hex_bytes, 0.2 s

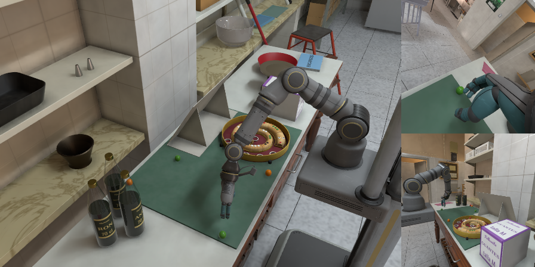R 93 965 806, 0 100 1, -31 1 -95, 34, tips 13 16 105, 20 63 105, 6 62 106. Base. Camera 1045, 0 61 79, 100 0 0

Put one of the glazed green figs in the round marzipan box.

8249AA87880F8075A8963800800800800800800800800800800800800
